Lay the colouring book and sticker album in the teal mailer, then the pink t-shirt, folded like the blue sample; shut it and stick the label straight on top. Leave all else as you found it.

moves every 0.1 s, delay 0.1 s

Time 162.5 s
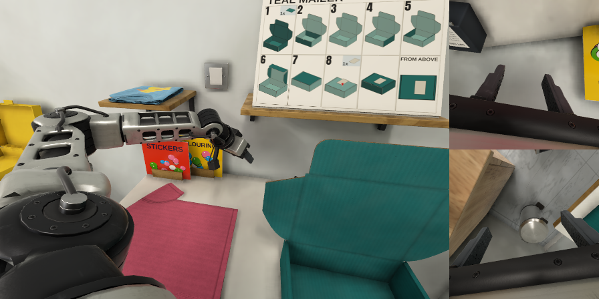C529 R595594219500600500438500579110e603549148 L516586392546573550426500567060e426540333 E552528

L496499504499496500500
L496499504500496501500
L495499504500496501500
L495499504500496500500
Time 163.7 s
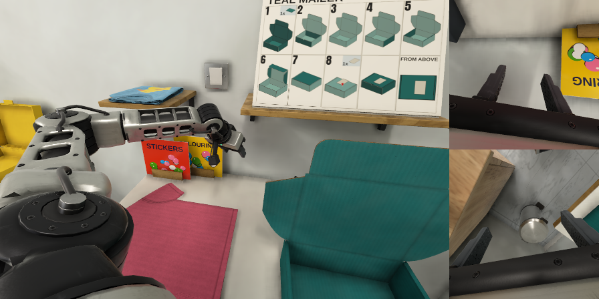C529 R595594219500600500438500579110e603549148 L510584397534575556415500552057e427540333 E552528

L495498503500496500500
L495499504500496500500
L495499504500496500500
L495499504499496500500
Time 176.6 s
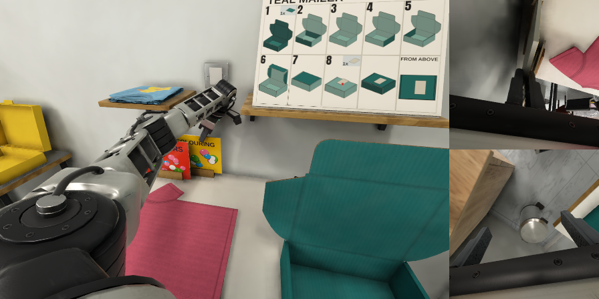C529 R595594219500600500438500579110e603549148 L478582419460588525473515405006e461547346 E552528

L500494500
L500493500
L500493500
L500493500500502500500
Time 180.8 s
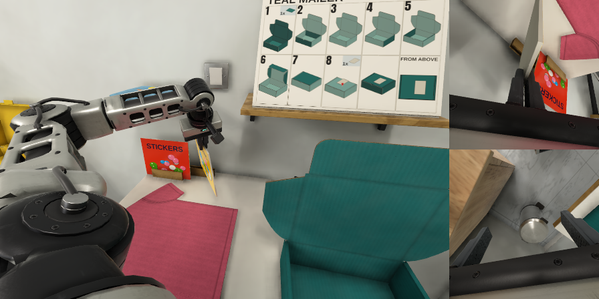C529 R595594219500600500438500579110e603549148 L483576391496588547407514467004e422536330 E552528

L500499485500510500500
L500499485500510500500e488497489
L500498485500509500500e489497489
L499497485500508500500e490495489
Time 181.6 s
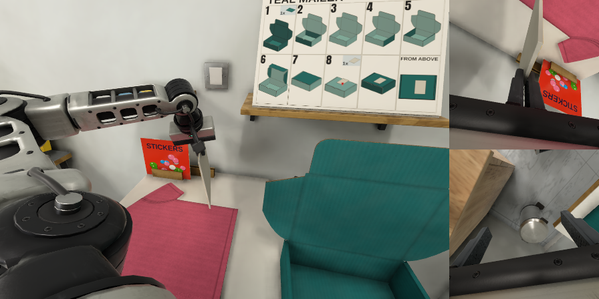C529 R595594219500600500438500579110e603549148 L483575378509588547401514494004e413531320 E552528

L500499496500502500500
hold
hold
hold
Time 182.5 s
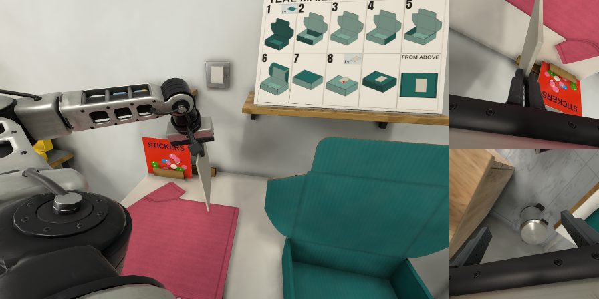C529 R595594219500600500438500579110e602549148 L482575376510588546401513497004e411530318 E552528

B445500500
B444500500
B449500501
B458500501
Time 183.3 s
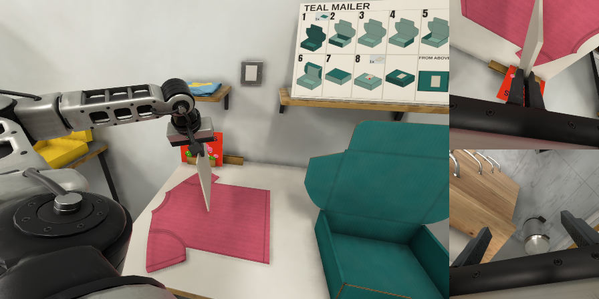C529 R595594219500600500438500579110e603549148 L483574376511588546401514497004e412530319 E552528

hold
hold
hold
hold
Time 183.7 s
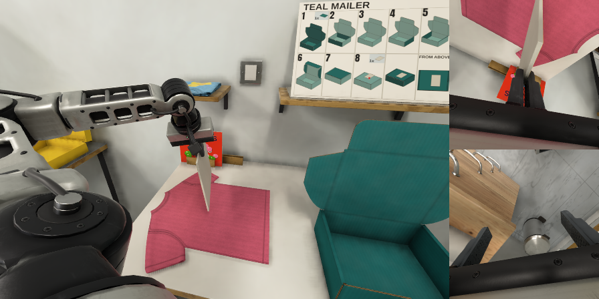C529 R595594219500600500438500579110e602549148 L482574376511588546401514497004e412530319 E552528

E497501
E479506
E449515
E416525
E393532
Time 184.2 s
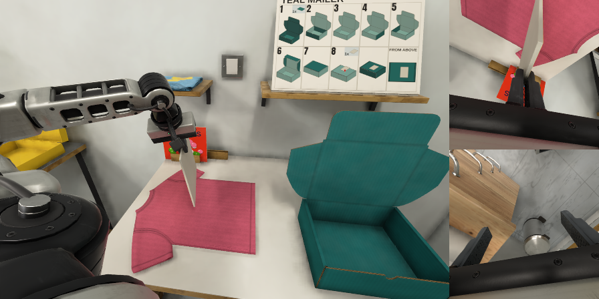C531 R595593231500600500429500570110e612548161 L464573372505588547402514485004e401529307 E545530

E386535
E397531
E424523
hold
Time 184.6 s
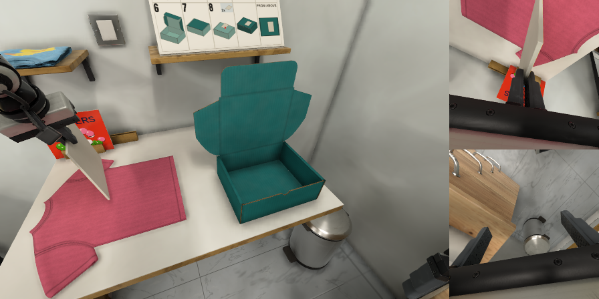C539 R583590273500600500405500530110e629545219 L402570340483588544420514442004e376526253 E518538

hold
hold
hold
hold
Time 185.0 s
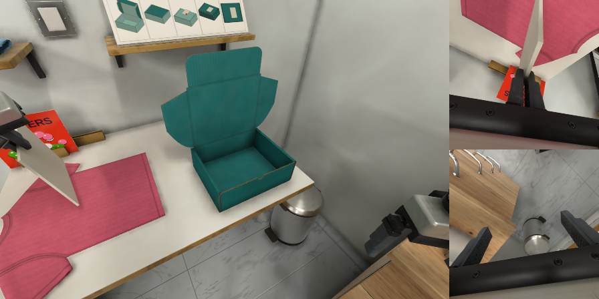C541 R578589282500600500402500520110e630544232 L391569330479588542426514434004e374525240 E512540

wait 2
L505498499500501499500
L511497498499502499500
L515496497499502498500
L517497496499503497500
L519496496499504497500
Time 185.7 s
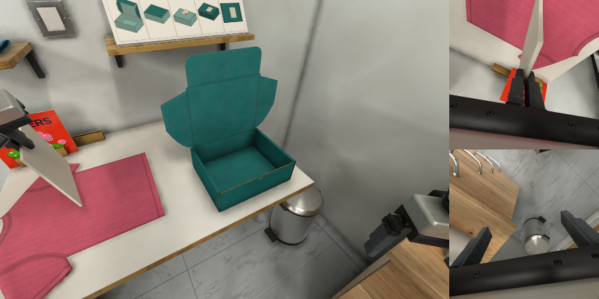C541 R578589282500600500402500520110e630544232 L395568329481589542425514436004e374526241 E512540

L521495496498504497500
L524494495498504497500
L527494495498504496500
L529493495498505496500
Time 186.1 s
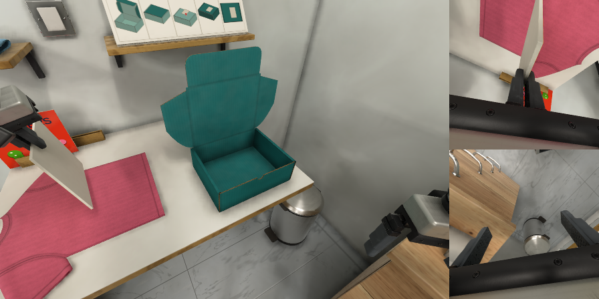C541 R578589282500600500402500520110e630544232 L405566327488591540422516440004e374527244 E512540

L531493495498506496500
L534493495498506495500
L536492495497506494500
L538492496497506494500
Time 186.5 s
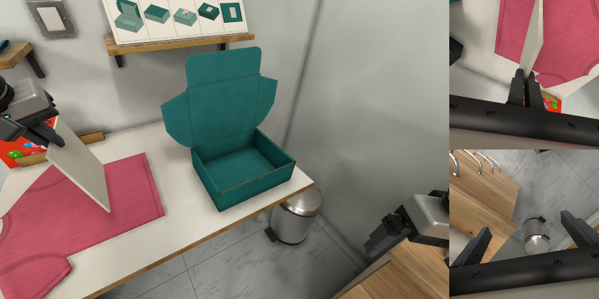C541 R578589282500600500402500520110e630544232 L419563325497592538418520446004e374529251 E512540

L539492496498507495500
L539491496500508496500
L539491497501509496500
L539491497502509496500
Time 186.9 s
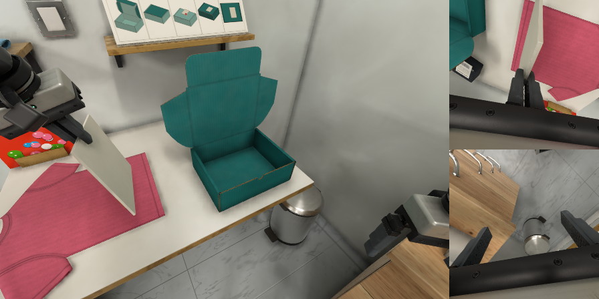C541 R578589282500600500402500520110e630544232 L438559323510593535414525456004e378535267 E512540

L539490497502509496500e512505531
L539491498502509496500
L539492500502509496500
L539493501503510496500
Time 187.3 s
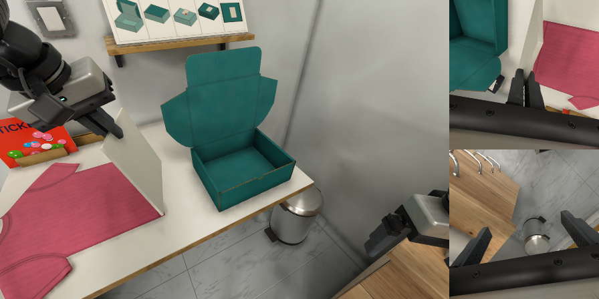C541 R578589282500600500402500520110e630544232 L453555322519592536411531467004e383537278 E512540

L537495503503511497500
L532498504503512499500
L527499505504512502500
L524499506505512504500
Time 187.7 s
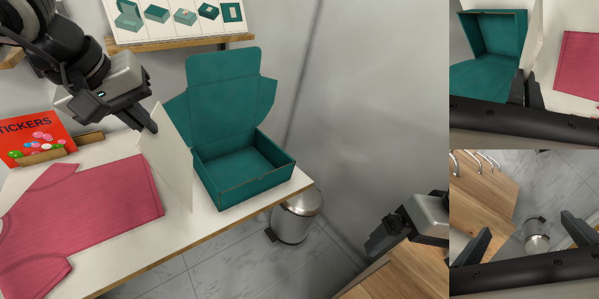C541 R578589282500600500402500520110e630544232 L469554323528589535408535484004e392539291 E512540

L523499506505512504500
L522500505504512504500
L520500505504512504500
L519500506505512504500
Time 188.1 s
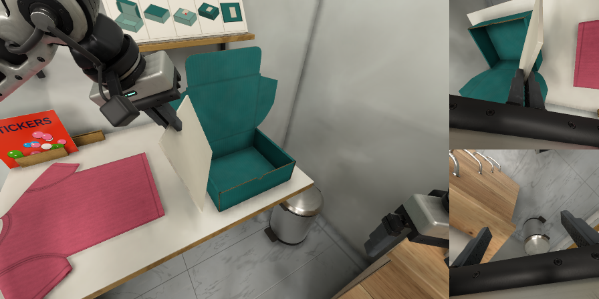C541 R578589282500600500402500520110e630544232 L480553325529589536404529504004e401539299 E512540

L519499505505512504500
L518499505504512504500
L517500506504512504500
L516500506504511504500
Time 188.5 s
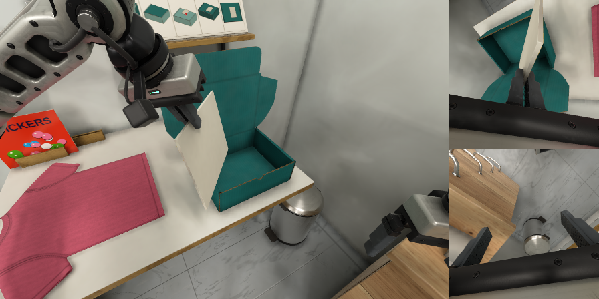C541 R578589282500600500402500520110e630544232 L489553328530588536406521526004e410539306 E512540

L515499506505511504500
L514499506505511505500
L513500507505510506500
L512500508507509506500
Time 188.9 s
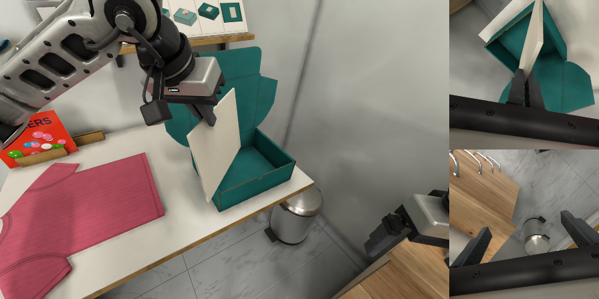C541 R578589282500600500402500520110e630544232 L495553331530588537410513541004e415538308 E512540

L511500508507509507500
L511501508507509507500
L512501509507508507500
L511502509507508507500
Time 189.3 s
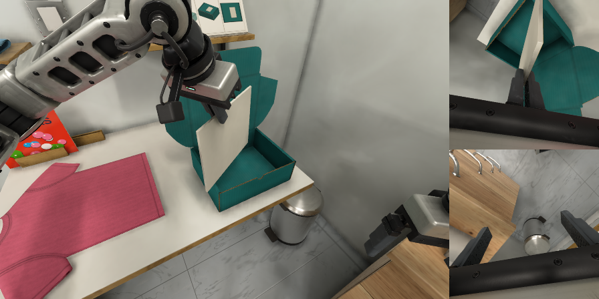C541 R578589282500600500402500520110e630544232 L500554334526587542416499554004e421536311 E512540

L511502508507508508500
L511502508507508508500
L510503509507509507500
L509504509507509507500
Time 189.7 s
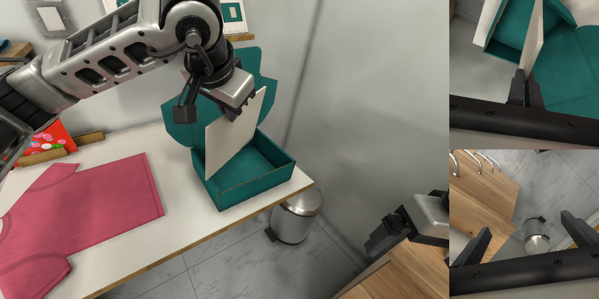C541 R578589282500600500402500520110e630544232 L505555338521585548424483563004e427534313 E512540

L509503509507508507500
L509504508507508507500
L507504508507509507500
L506505507507509508500
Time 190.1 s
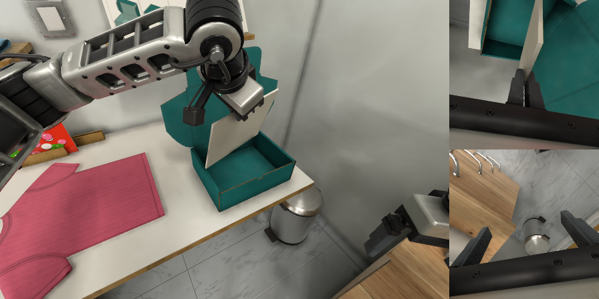C541 R578589282500600500402500520110e630544232 L509557342518582555436468570004e430533314 E512540

L506506507507508508500
L505506507507508507500
L503507507507508507500
L501509506507508507500
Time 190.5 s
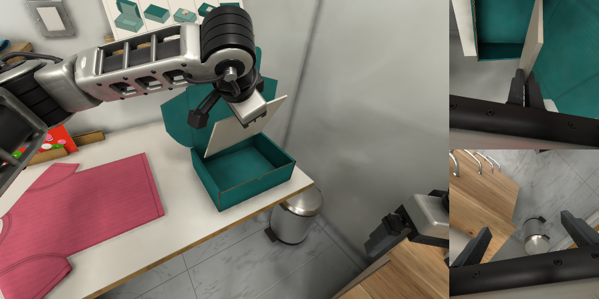C541 R578589282500600500402500520110e630544232 L512560346516577561452452573004e432533314 E512540

L500513506506507506500
L499520507505503504500
L498526507503501502500
L498527506502500501500
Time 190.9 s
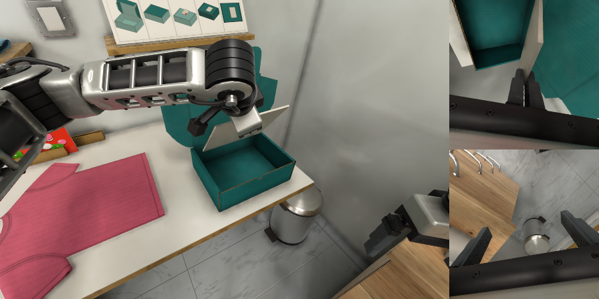C541 R578589282500600500402500520110e630544232 L512567349515573567462442572004e432536314 E512540

L497526506502500501500
L498523505502500501500
L498520504e498506499
L499511502
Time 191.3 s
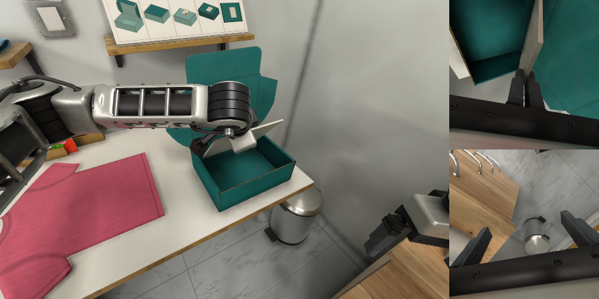C541 R578589282500600500402500520110e630544232 L511577351514572568463440571004e431540314 E512540

L500503500
hold
hold
hold
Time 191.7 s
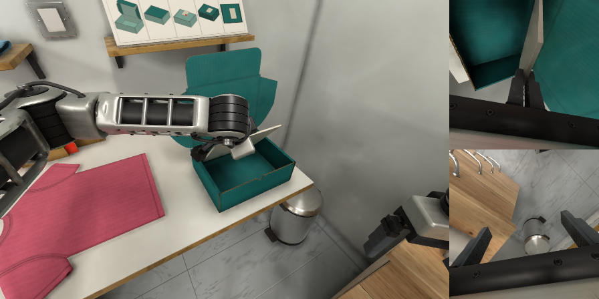C541 R578590282500600500402500520110e630545232 L511581352514572568463440571004e431541314 E512540

hold
hold
L500499501
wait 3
L499507501501500500500
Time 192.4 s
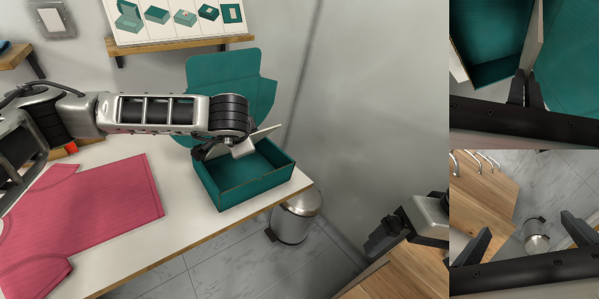C541 R578590282500600500402500520110e630545232 L511580352514572568463440571004e431541314 E512540

L499514502
L499515503501500501500e499503500
L499511502e502497501
L499505501501500500500
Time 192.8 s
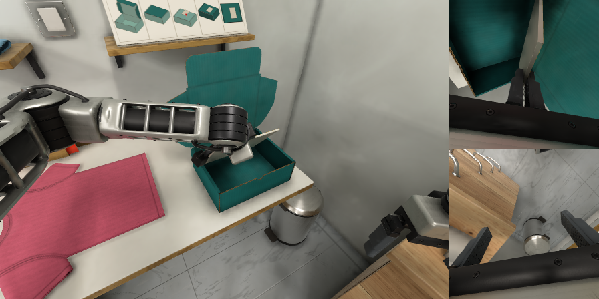C541 R578589282500600500402500520110e630544232 L510585353513571569463439570004e431542314 E512540

hold
L500500500
hold
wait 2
L498503502
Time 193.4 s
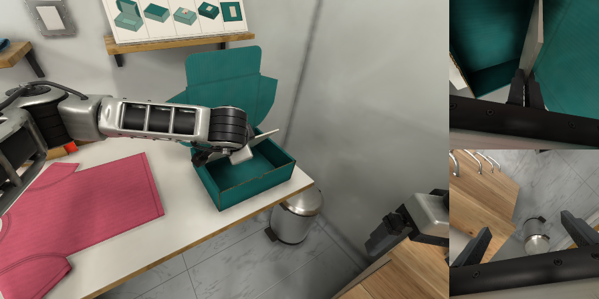C541 R578589282500600500402500520110e630544232 L510585353514571570463438570004e431541314 E512540

L497507505
L496508506
L497507505e500495500
L498504504e500493500
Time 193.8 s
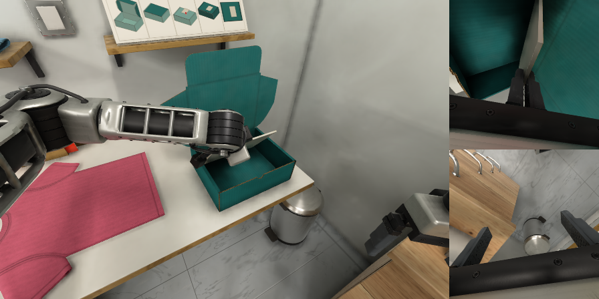C541 R578589282500600500402500520110e630544232 L509589355514571569463439570004e430542314 E512540

L499502502500500500510e502493501
L498501501500500500505
L499499501500500500505
L501501498
